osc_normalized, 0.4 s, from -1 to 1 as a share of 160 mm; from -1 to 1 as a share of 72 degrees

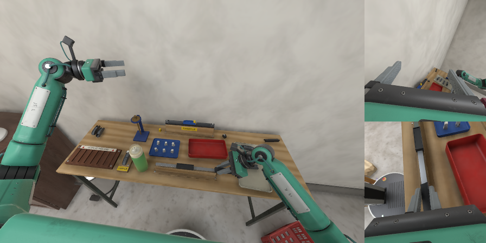R 454 -136 67, -1 64 -77, 100 0 -1, 19. L 630 308 466, 44 -89 -7, -89 -45 7, 110. Base. Camera 136 10 679, 71 8 -70, 11 -99 0

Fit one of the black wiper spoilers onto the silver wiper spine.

[0.000, 0.144, -0.001, 0.000, 0.000, 0.000, 0.99, -0.001, -0.003, 0.001, 0.000, 0.000, 0.000, -1.00, 0.000, 0.000, 0.000]
